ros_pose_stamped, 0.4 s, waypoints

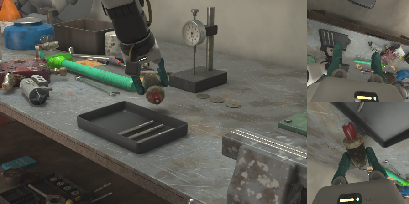R 627 -81 69, 39 3 -92, -75 59 -30, 36. L 402 23 278, 0 0 -100, 0 100 0, 72. Camera -29 -800 373, 64 69 -33, 73 -68 -2
right_pose: {position: {x: 0.6271, y: -0.0808, z: 0.0688}, orientation: {x: -0.448, y: 0.872, z: -0.075, w: 0.185}}
right_gripper: {position: 0.0363}
left_pose: {position: {x: 0.4021, y: 0.0233, z: 0.2777}, orientation: {x: 0.000, y: -1.000, z: 0.000, w: 0.001}}
left_gripper: {position: 0.0720}

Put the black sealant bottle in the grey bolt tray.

right_pose: {position: {x: 0.5891, y: -0.0780, z: 0.0712}, orientation: {x: -0.244, y: 0.957, z: -0.041, w: 0.151}}
right_gripper: {position: 0.0267}
left_pose: {position: {x: 0.4021, y: 0.0232, z: 0.2777}, orientation: {x: 0.000, y: -1.000, z: 0.000, w: 0.001}}
